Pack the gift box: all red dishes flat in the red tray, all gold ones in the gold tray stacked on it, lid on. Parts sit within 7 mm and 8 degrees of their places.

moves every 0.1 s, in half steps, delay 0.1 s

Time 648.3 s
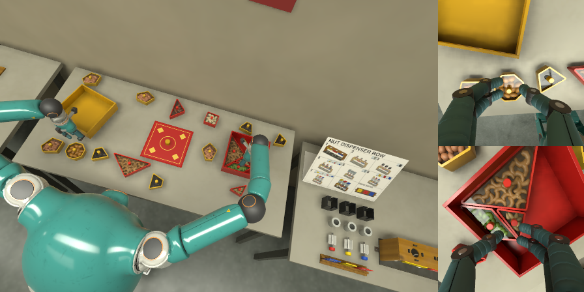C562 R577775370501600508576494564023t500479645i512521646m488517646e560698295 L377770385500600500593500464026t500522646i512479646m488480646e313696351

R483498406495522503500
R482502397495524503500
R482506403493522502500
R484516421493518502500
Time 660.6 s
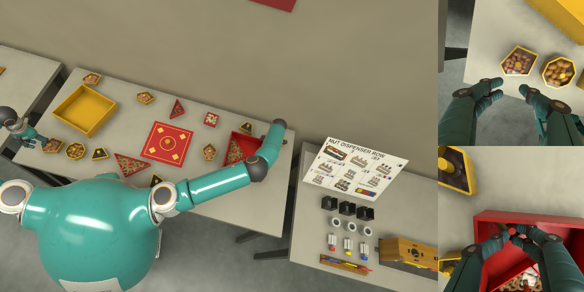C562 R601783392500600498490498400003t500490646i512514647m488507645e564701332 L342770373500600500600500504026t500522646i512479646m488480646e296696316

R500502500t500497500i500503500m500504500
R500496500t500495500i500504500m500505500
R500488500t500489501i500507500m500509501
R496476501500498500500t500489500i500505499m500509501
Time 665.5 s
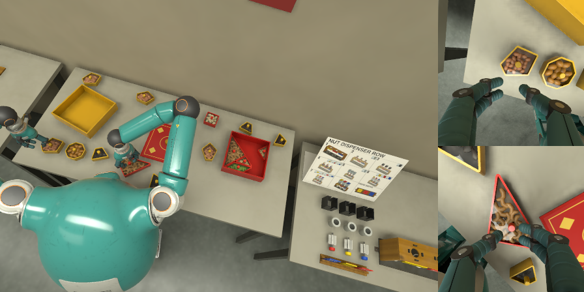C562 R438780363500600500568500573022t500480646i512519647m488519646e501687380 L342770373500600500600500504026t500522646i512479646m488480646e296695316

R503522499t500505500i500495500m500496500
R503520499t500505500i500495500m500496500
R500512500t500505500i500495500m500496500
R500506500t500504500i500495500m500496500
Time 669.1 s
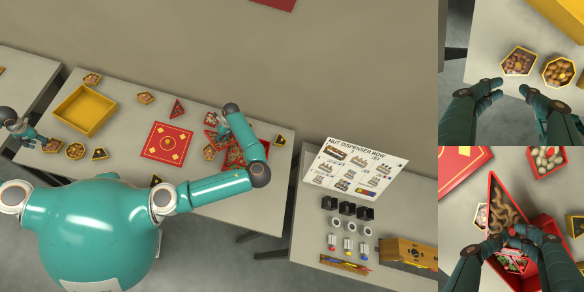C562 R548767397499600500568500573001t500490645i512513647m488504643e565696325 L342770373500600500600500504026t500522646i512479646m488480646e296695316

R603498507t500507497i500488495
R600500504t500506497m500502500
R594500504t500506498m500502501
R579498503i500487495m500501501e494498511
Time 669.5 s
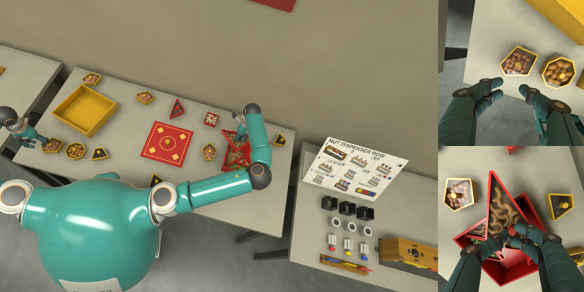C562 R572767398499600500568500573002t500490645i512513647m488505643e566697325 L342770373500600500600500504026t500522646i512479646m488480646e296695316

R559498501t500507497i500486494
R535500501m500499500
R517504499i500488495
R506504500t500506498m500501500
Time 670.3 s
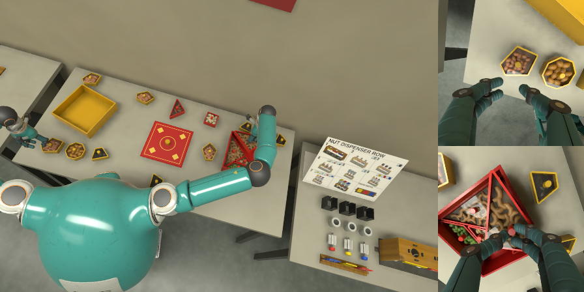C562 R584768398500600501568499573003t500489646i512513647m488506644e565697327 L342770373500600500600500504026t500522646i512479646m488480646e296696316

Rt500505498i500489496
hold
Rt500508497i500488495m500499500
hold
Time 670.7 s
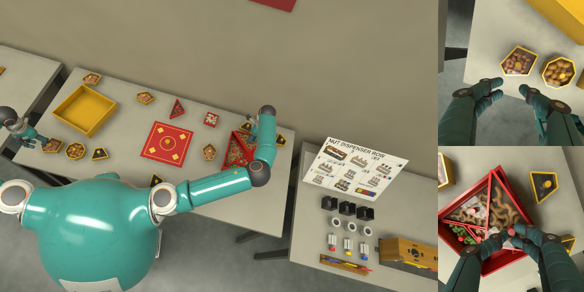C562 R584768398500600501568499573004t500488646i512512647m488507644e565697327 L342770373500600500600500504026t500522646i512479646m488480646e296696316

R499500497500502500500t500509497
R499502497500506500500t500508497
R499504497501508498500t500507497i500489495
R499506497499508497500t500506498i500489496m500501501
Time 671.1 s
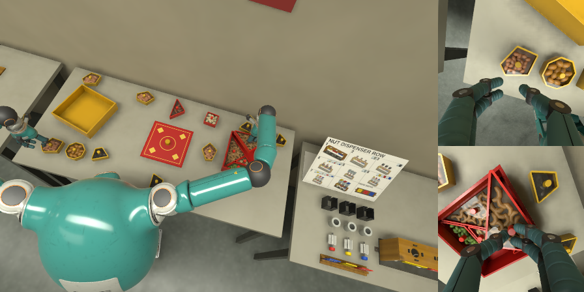C562 R584768398500600501570499572003t500489646i512512647m488506644e565697326 L342770373500600500600500504026t500522646i512479646m488480646e296696316

R499512497t500505498i500490496
R501520498500502500500m500501500
R501524503t500504498i500491496m500501500
R501524509i500492497m500502500
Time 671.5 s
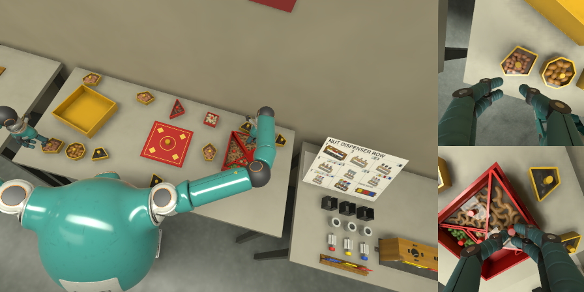C562 R584771398501600500572499569004t500489646i512513647m488507645e565697326 L342770373500600500600500504026t500522646i512479646m488480646e296696316

R502522507
R501524503t500506498i500491497m500501500
R500524500t500508497i500489496m500498499
R500524500t500509496m500497499
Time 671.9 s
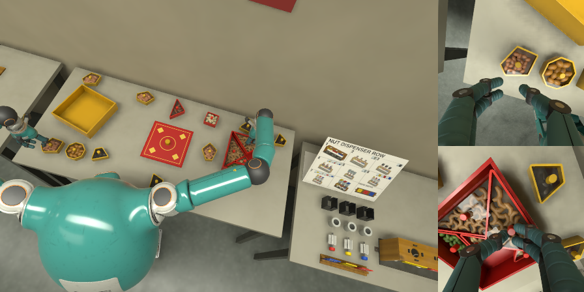C562 R584776399501600500573499569005t500488646i512513647m488508645e565698329 L342770373500600500600500504026t500522646i512479646m488480646e296696316

R498522499
R498520499t500507497m500499500
R500514500
R500510500
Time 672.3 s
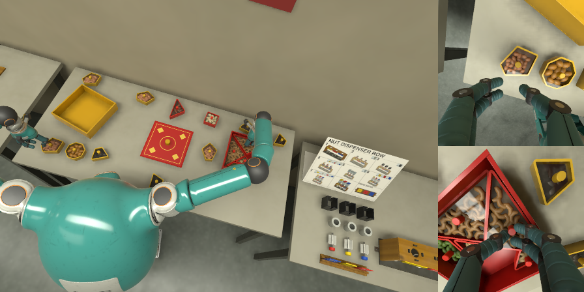C562 R584781399501600500573499569003t500490645i512513647m488506644e565699330 L342770373500600500600500504026t500522646i512479646m488480646e296696316

R499506502t500506498i500490496m500501500
R500504500t500505498
hold
hold
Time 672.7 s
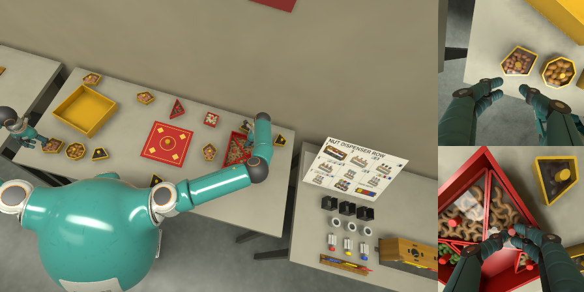C562 R584783399501600500573499569003t500489646i512513647m488506644e565700331 L342770373500600500600500504026t500522646i512479646m488480646e296696316

Ri500490496
Rt500506497i500489495
hold
Rt500507497m500499500
Rt500509496i500488495m500498499
Rt500510496i500487495m500497499
Rt500508497i500490496m500498499
R499502502t500502499i500496499m500501500
Rt500499500i500501500m500503501
Rt500497500i500502500m500504501
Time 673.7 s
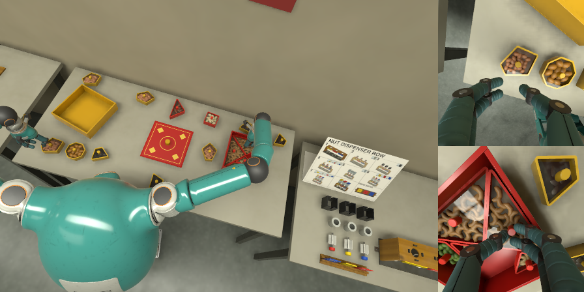C562 R584783399501600500573499569004t500488645i512513647m488506644e565700331 L342770373500600500600500504026t500522646i512479646m488480646e296696316

R500498500t500497500i500504500m500505501
R500492500t500496500i500505500m500505501
R499482502t500492500i500510500m500510501
R497466503500498500500i500510500m500510502
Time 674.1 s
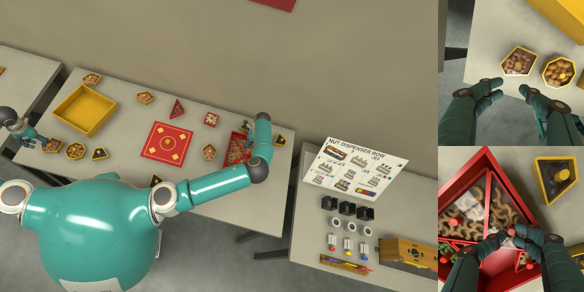C562 R584781399501600500572499569015t500483646i512518647m488512645e565700330 L342770373500600500600500504026t500522646i512479646m488480646e296696316

R492458504500496500500i500505500
R480466510500488500500i500500499m500505501
R460482520499478502500i500498500
R436494534497464501500e487490527
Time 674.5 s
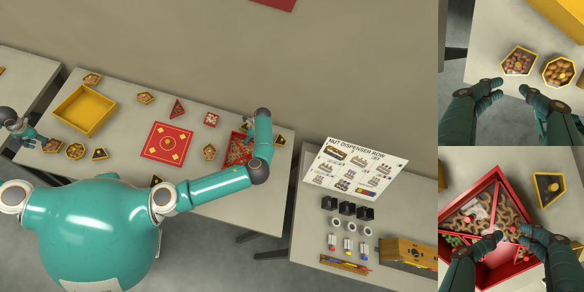C562 R579774401501600501566499575026t500478646i512522646m488520647e564698330 L342770372500600500600500504026t500522646i512479646m488480646e296696316

R417498542498454499500
R406498547500448500500
R402502548500446500500
R401502549500446500500
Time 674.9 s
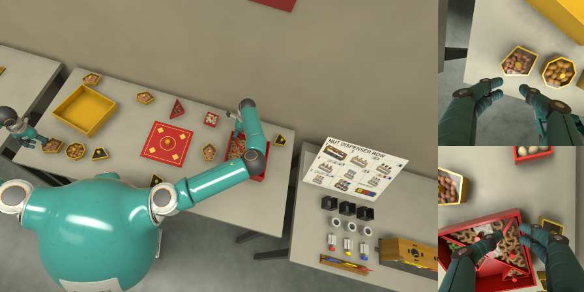C562 R563774410501600500539499592026t500478646i512521647m488521647e562697336 L342770373500600500600500504026t500522646i512479646m488480646e296696316

R401500549499446502500
R401500549499444502500e462496559
R401500549499444502500e459494560
R401498551500446500500e453496560
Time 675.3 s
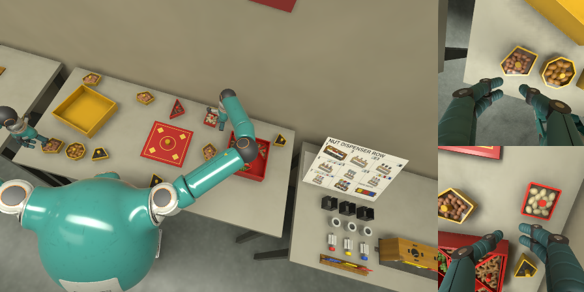C562 R541774421501600500498500600026t500478646i512521647m488521647e556697348 L342770373500600500600500504026t500522646i512479646m488480646e296696316

R401502549500446500500
R403498552499446502500
R401502549499446502500
R401500549500446500500
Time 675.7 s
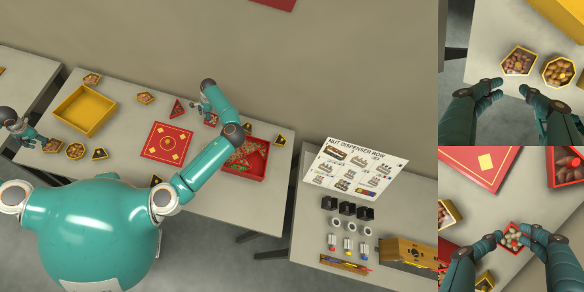C562 R520774432500600500458500591026t500478646i512521647m488521647e545697362 L342770373500600500600500504026t500522646i512479646m488480646e296695316

R401500549500444500500e429510554
R404502548499446502500e424512553
R406502547499448502500e423518548
R422514539500456500500e430524540
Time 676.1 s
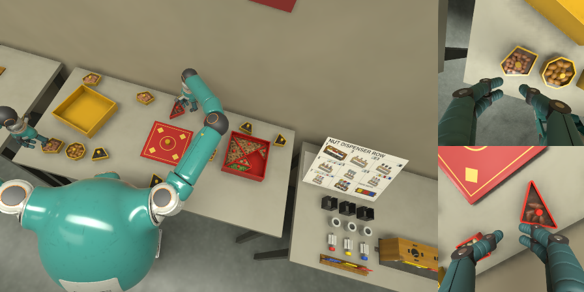C562 R499774442500600499426500567026t500478646i512521647m488521647e530700374 L342770373500600500600500504026t500522646i512479646m488480646e296695316

R439526530502466501500
R464522520502480501500
R484518510500490500500
R494508504
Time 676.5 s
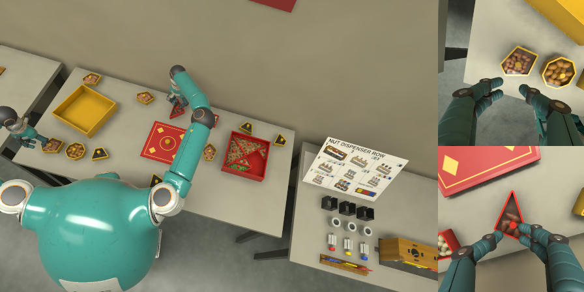C562 R487779448500600500413500549026t500478646i512521647m488521647e517706381 L342770373500600500600500504026t500522646i512479646m488480646e296696316

hold
hold
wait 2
R500504500t500505500i500495500m500495500
R499510497
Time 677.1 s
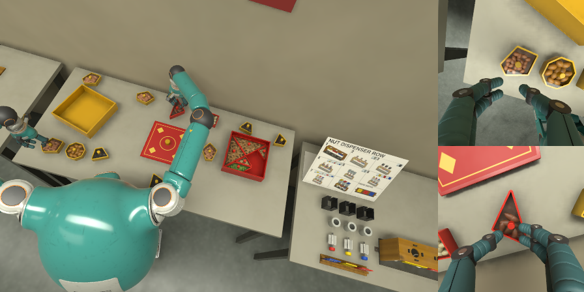C562 R487779448500600500413500549026t500478646i512521647m488521647e516706381 L342770373500600500600500504026t500522646i512479646m488480646e296696316

R499518497t500505500i500495500m500495500
R500522500t500505500i500494500m500495500
R500522500t500505500i500495500m500495500
R500516500t500505500i500494500m500495500
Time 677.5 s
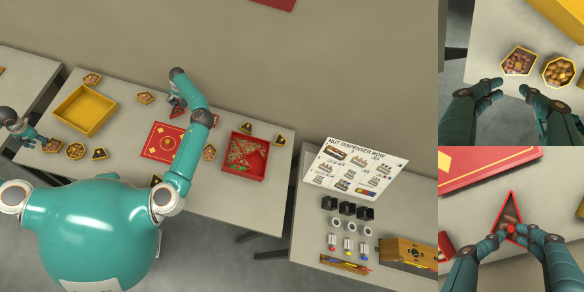C562 R487782448500600500413500549014t500484646i512515647m488515647e516708382 L342770373500600500600500504026t500522646i512479646m488480646e296696316

Rt500503499i500497499m500498499
Rt500510495i500491496m500493497
Rt500517491i500486493m500488494
R500502500t500517491i500485493
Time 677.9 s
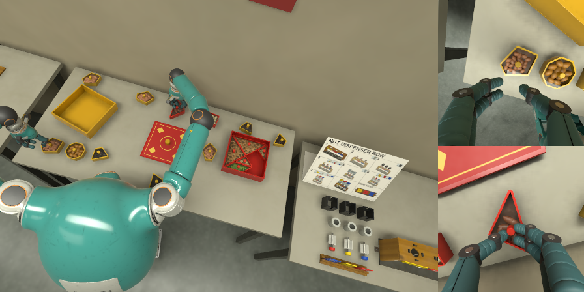C562 R487784448500600500413500549005t500489645i512512647m488508645e516709382 L342770373500600500600500504026t500522646i512479646m488480646e296696316

Rt500516492i500483493m500492497
R500500500t500516492i500481492
R500496500
R503488497t500515493
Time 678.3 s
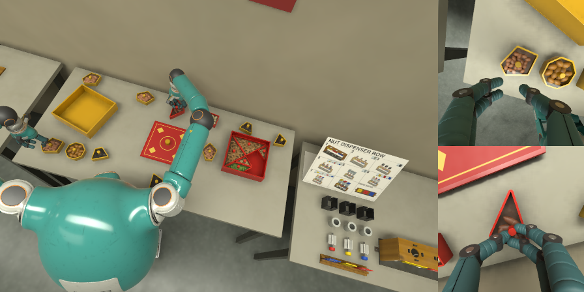C562 R487784448500600500413500549000t500491644i512513647m488500642e516709382 L342770373500600500600500504026t500522646i512479646m488480646e296696316

R514466490500502500500
R525444481502506501500t500513494m500498499
R542434468500510500500t500512495i500481492m500499500e551448466
R561436455500512500500t500511495i500482493
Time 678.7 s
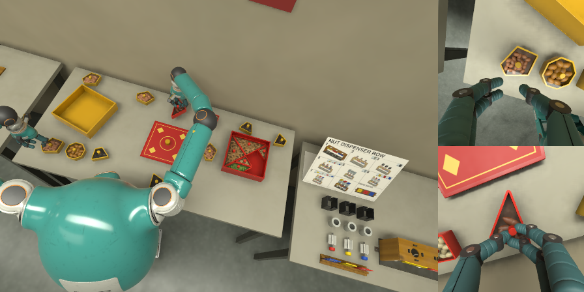C562 R490778446500600500414500550000t500491644i512514647m488500642e521705379 L342770373500600500600500504026t500522646i512479646m488480646e296696316

R574452442500516500500t500510495i500483493m500501500
R582472437498518499500t500509496i500485494
R585488435498518499500t500508496i500486494m500501500
R585496435498518499500t500507497i500484494m500501501e571486433
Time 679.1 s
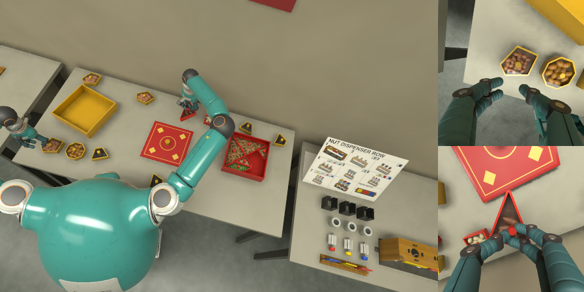C562 R505767434500600501420500560000t500491644i512514647m488501642e537696368 L342770373500600500600500504026t500522646i512479646m488480646e296696316

R583500435499518502500e564488433
R582500437499516502500
R582500437498518499500i500485494
R585500435498518499500t500507497i500487495m500501500
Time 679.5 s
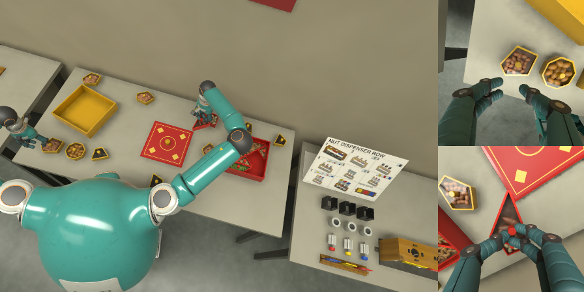C562 R525767419500600501429499571000t500490644i512513647m488503643e554694349 L342770373500600500600500504026t500522646i512479646m488480646e296696316

R585500435500518500500t500506497i500488495
R585500435500518500500m500502501
R583500435498518499500t500506498i500487495
R582498437498518499500t500507497i500486494
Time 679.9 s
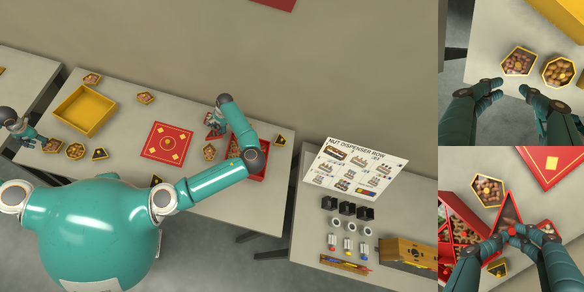C562 R543767404500600501440499580002t500490644i512513647m488504644e563695331 L342770373500600500600500504026t500522646i512479646m488480646e296696316

R582498437500518500500m500500499
R582500437500516500500t500508497i500486494m500499499
R584500437498516499500
R584500437498518499500
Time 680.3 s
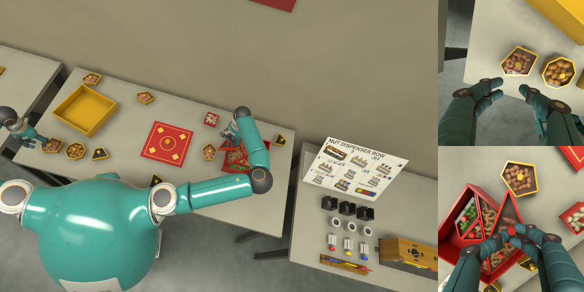C562 R561767390500600501450499587002t500490645i512513647m488504643e567697315 L342770373500600500600500504026t500522646i512479646m488480646e296696316

R585500435500518500500e507512433
R582500437500518500500e506514439
R580498438500518500500
R576498441499516497500
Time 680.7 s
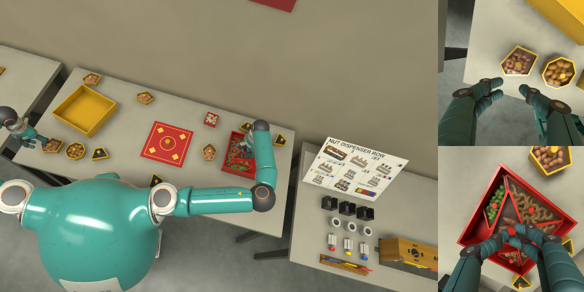C562 R579767377499600501463499593001t500490645i512513647m488504643e568700302 L342770373500600500600500504026t500522646i512479646m488480646e296695316

R565502450499514497500
R550500464500510500500
R531502477500506500500
R515504488
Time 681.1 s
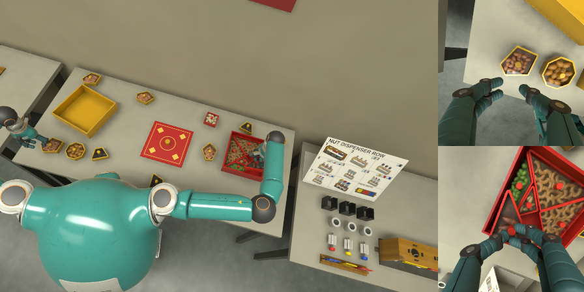C562 R592767367500600500472499596001t500490645i512513647m488504643e568700296 L342770373500600500600500504026t500522646i512479646m488480646e296695316

hold
hold
R499500502
hold
R500500500
